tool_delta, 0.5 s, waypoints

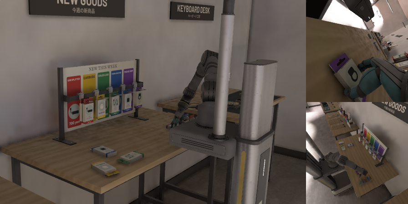R 158 609 2020, -15 99 9, -51 0 -86, 55, tips 13 6 104, 18 74 105, 3 73 105. Base. Camera 622, 1 22 97, 100 -3 0

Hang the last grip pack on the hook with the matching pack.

R499500495500500500483t501517499i500490499m500493499 B500500500
